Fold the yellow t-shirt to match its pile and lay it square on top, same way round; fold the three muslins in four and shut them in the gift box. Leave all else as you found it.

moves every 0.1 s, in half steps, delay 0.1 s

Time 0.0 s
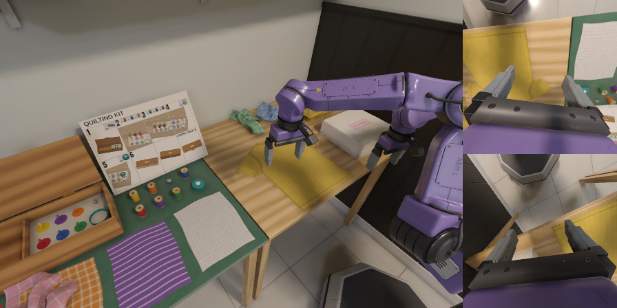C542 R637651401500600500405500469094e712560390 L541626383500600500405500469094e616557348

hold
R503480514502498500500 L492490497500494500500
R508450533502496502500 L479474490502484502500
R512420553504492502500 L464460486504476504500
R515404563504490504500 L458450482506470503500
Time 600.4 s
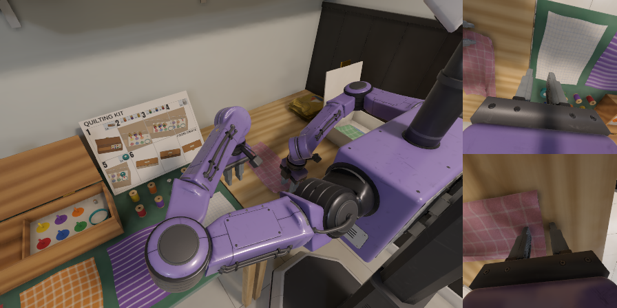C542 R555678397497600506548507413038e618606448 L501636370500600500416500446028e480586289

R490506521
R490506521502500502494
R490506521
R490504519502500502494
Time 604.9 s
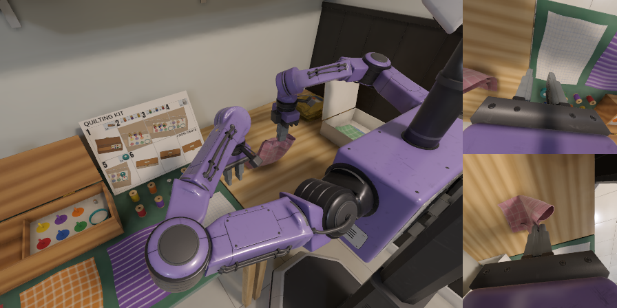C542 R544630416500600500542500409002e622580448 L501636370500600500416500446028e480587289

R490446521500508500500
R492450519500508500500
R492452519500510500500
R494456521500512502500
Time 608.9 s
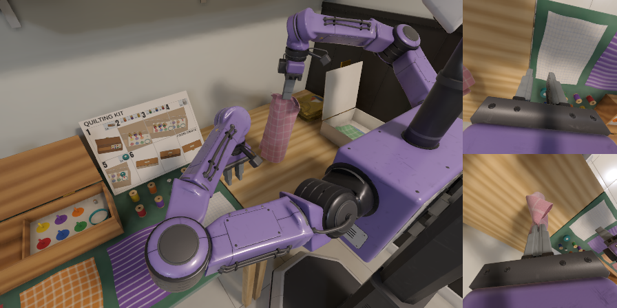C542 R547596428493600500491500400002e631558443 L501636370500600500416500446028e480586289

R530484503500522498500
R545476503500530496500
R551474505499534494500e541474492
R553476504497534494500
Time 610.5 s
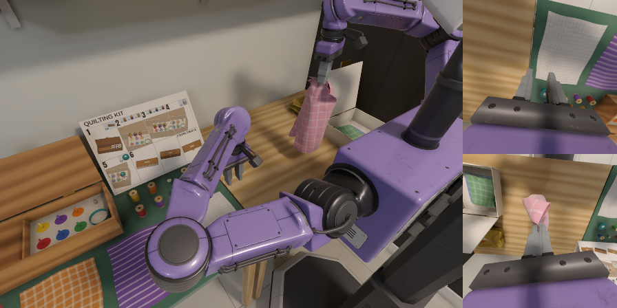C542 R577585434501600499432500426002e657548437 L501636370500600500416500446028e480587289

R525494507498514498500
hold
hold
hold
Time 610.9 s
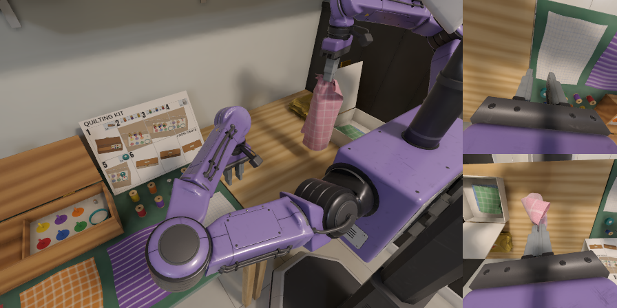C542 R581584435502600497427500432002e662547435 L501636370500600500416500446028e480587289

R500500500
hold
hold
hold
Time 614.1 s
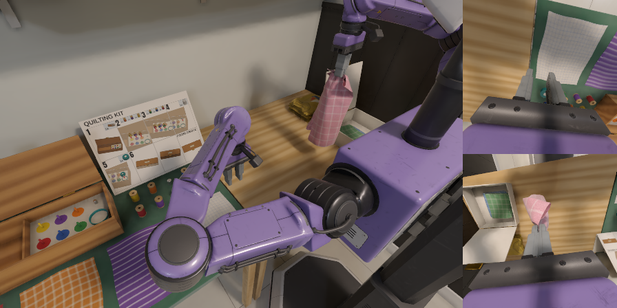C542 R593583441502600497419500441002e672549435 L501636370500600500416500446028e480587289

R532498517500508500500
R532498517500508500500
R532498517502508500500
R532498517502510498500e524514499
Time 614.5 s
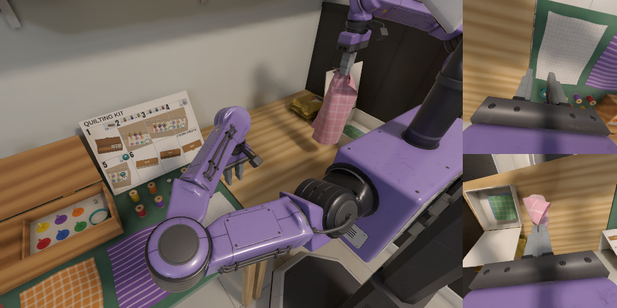C542 R598582444501600497416499446002e677551434 L501636370500600500416500446028e480587289

R532498517500510498500e522514500
R532498517500510498500
R532500519500508500500
R532500519500508500500
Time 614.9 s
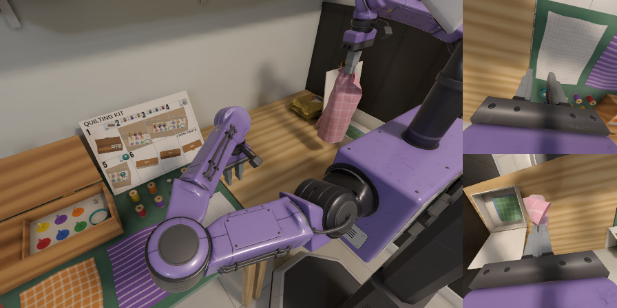C542 R603582447502600497414500450002e680553434 L501636370500600500416500446028e480587289

R532500519500508500500
R532500517500508500500
R532500519502508500500
R532500519502506500500
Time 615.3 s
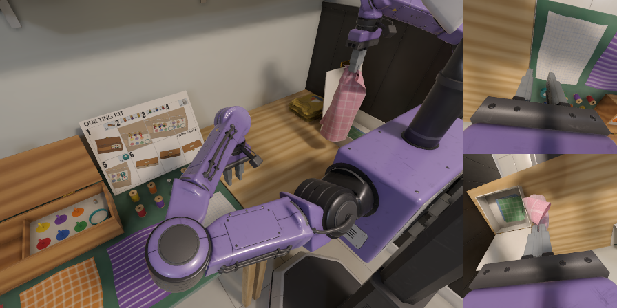C542 R608582450501600497411500454002e685555433 L501636370500600500416500446028e480587289

R534500518502506500500
R534498518500508500500
R534500518500508500500
R534500520500508500500
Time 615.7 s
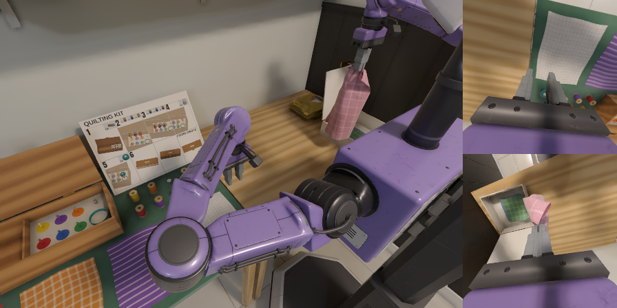C542 R614582453501600497410500457002e688557431 L501636370500600500416500446028e480587289

R534500520502508500500
R534500520
R534498518502506500500e520518498
R534500518500506500500
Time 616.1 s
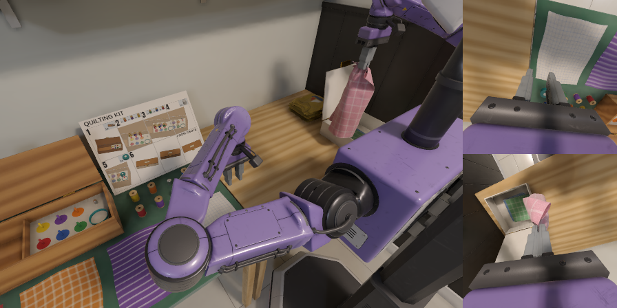C542 R618582456501600498408500460002e691558431 L501636370500600500416500446028e480587289

R534500520500508500500
R534500520500508500500
R534500520502508500500
R534500520502508500500
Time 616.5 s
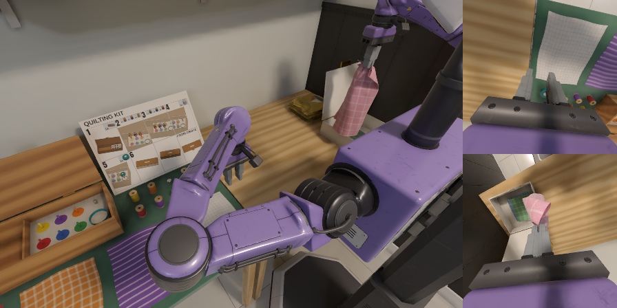C542 R624582459501600498407500464002e694561430 L501636370500600500416500446028e480587289

R535502522
R537506524500506500500
R539510524500506500500
R539516524500506500500
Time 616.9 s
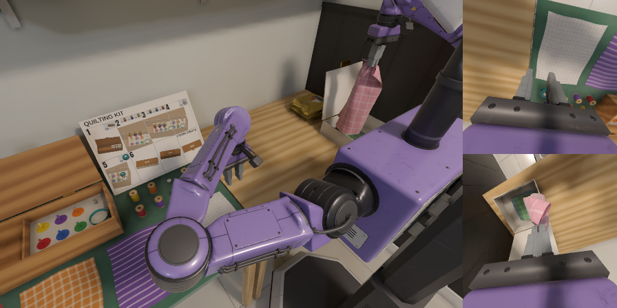C542 R629583462500600498406500467002e696563429 L501636370500600500416500446028e480587289

R537520522500506500500
R530524519
R524526516500504498500
R517534510500504498500
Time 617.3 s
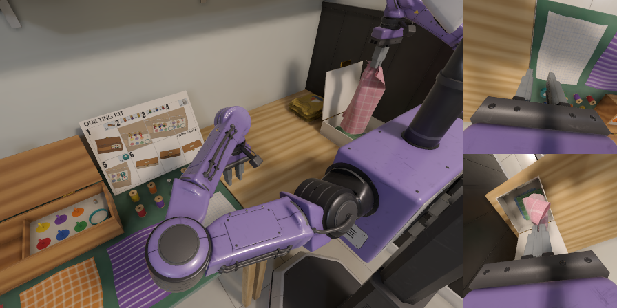C542 R635586466500600498405500470002e700567429 L501636370500600500416500446028e480587289

R511542509
R507552505e513548511
R504556504
R504542502
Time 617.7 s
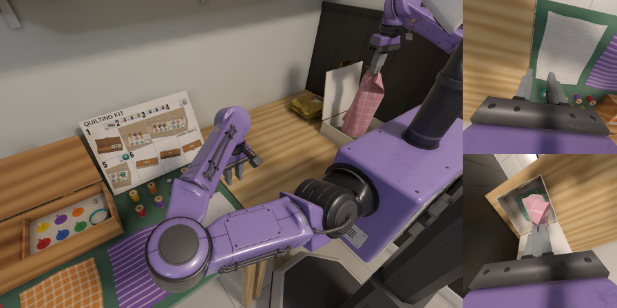C542 R637592467501600498404500471002e701572429 L501636370500600500416500446028e480587289

R502524500
hold
hold
hold
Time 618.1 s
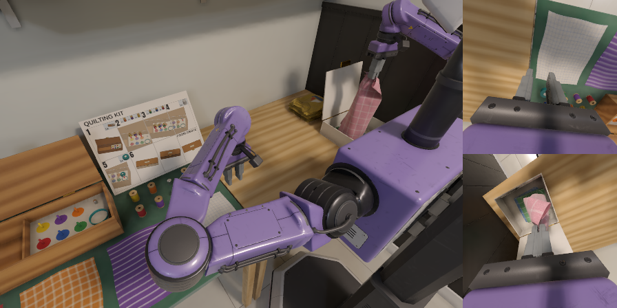C542 R637597467501600498404500471002e703577430 L501636370500600500416500446028e480587289

hold
hold
R500500500
hold
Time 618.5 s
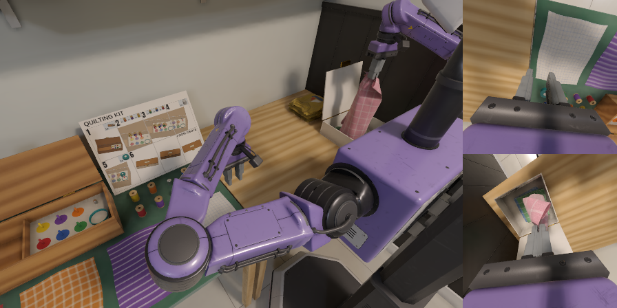C542 R637597467501600498404500471002e703577430 L501636370500600500416500446028e480587289

hold
hold
hold
hold
R507516505500500504500
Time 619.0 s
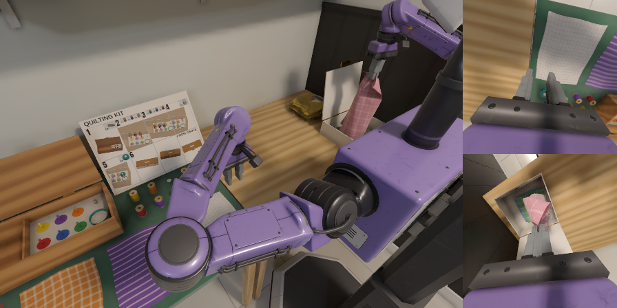C542 R637597467501600498404500471002e703577430 L501636370500600500416500446028e480587289

R515532508499500506500
R522544514499500508500
R526544517497498508500
R528540519499498508500
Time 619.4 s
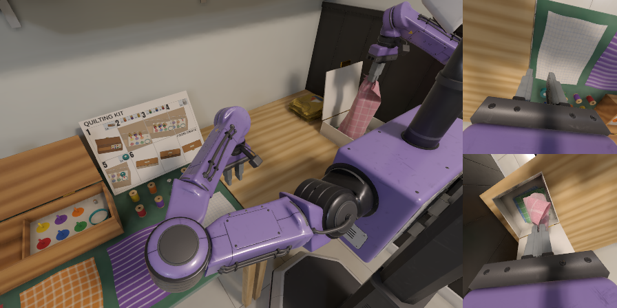C542 R640602469497600498404497471002e705584430 L501636370500600500416500446028e480587289

R528534519499496508500
R530532519499496508500
R532530521499496508500
R535532522499496508500
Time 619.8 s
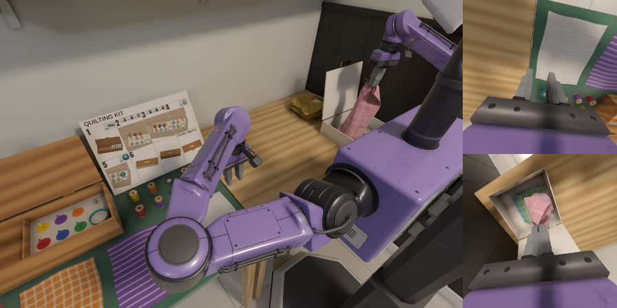C542 R644607472493600497405493469002e707589429 L501636370500600500416500446028e480587289

R537534522499496508500
R537538524499496506500e514536482 Le500502500
R539540524498494504500
R539540524498494504500
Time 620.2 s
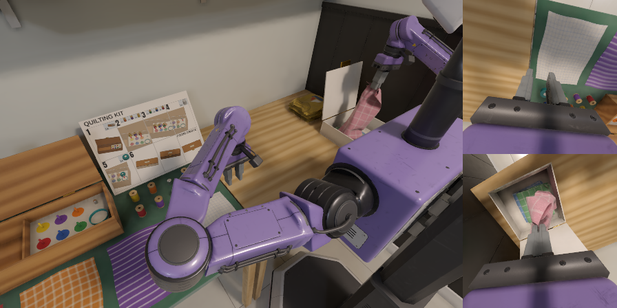C542 R650613476489599496407488466002e709597426 L501636370500600500416500446028e480587289

R537540524
R537538522500494502500
R535540522502494500500
R535538522502492498500
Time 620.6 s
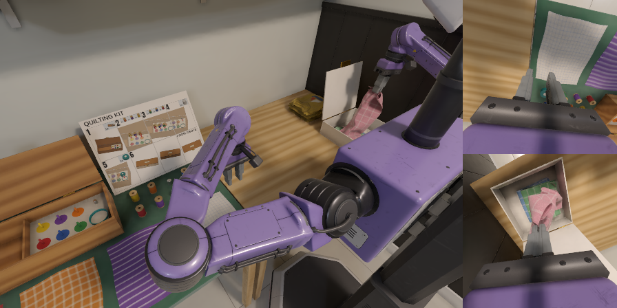C542 R655619479487599495408486464002e711601424 L501636370500600500416500446028e480587289

R530536521502492498500
R524526514
hold
hold
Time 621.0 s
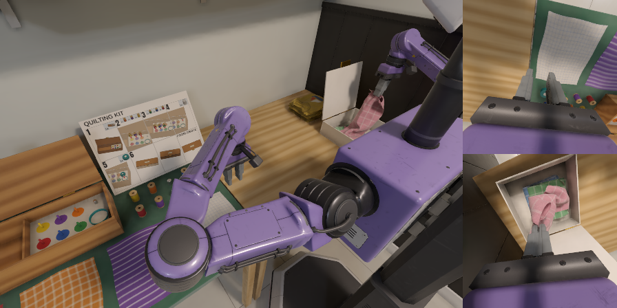C542 R660624482488599495409487460002e711604423 L501636370500600500416500446028e480587289

hold
R500500500
hold
hold
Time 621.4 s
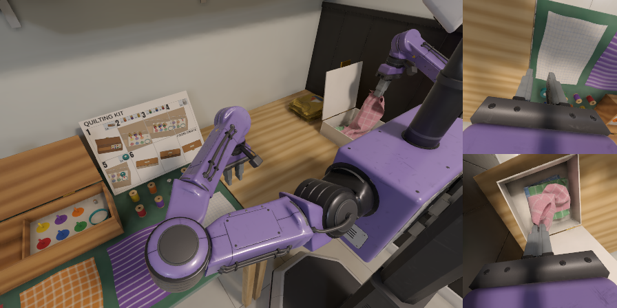C542 R660624482489599495409488460002e711604423 L501636370500600500416500446028e480587289

hold
R491488495
R483478490500502498500
R474468487500504498500
R472464485
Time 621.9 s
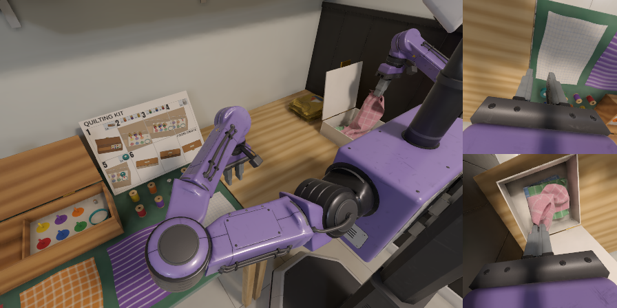C542 R659623482489599495409488460002e711603423 L501636370500600500416500446028e480587289

R472462485500504500500
R472464485500506500500
R474464485
R474464485500506498500
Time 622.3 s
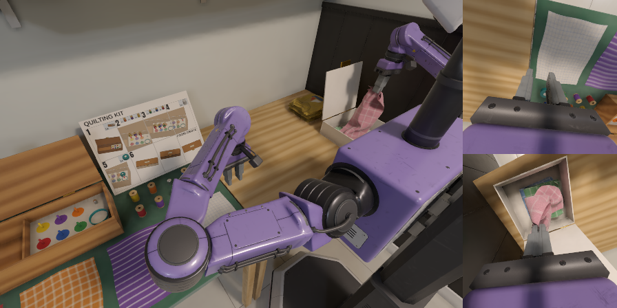C542 R655617479489599496408489462002e710600425 L501636370500600500416500446028e480587289

R474464485502504496500
R474464485502504496500
R474466485502504496500
R476464486500504496500
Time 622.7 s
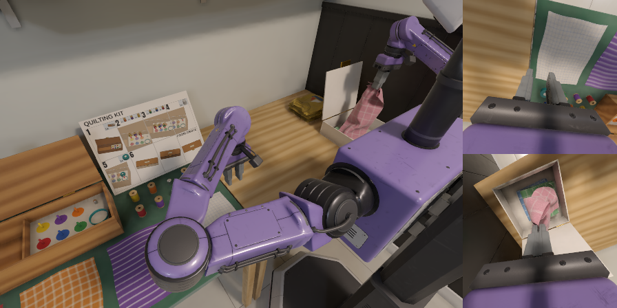C542 R651612477491600496407490465002e709596427 L501636370500600500416500446028e480587289

R476464486500504496500
R478464486500504496500
R476466486500504496500
R476466486502504496500
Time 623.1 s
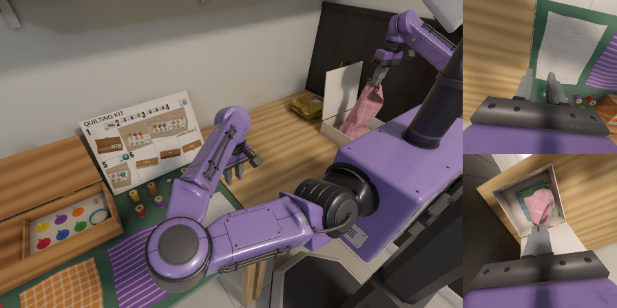C542 R647606475493600497406493467002e707591429 L501636370500600500416500446028e480587289

R476464486501504494500
R476464484
R476462484500502496500
R476460484500502496500
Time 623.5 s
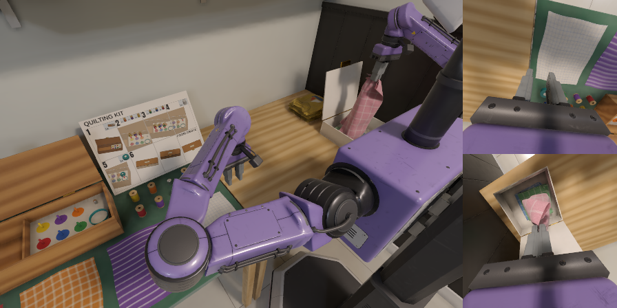C542 R644601473496600497405496469002e705586430 L501636370500600500416500446028e480587289

R476456484
R476454484502502496500
R476454484
R474456483502502498500
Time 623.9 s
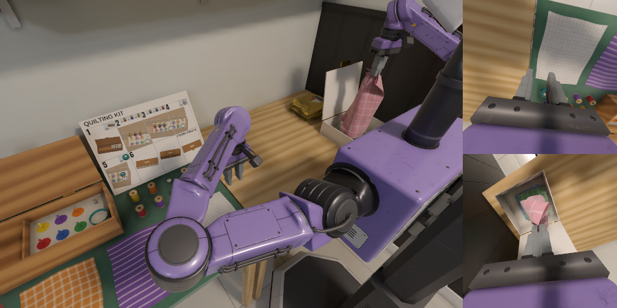C542 R640594470498600497405497469002e703580431 L501636370500600500416500446028e480587289

R472458481500502498500
R470462481500502498500
R467468477500502498500e478468504
R463474476
